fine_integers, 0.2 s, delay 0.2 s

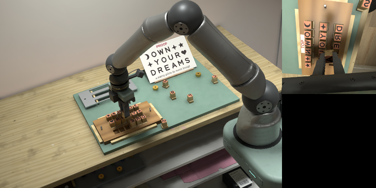R 408 -333 97, 0 0 -100, -19 98 -1, 17. Base. Camera 726 836 1107, -25 -75 -61, -91 40 -12
40830,-33284,9737,-2992,31237,-81,1658,0,0,0

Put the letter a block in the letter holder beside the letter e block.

41385,-31397,9375,-49,31386,-10,0,-5,2,0
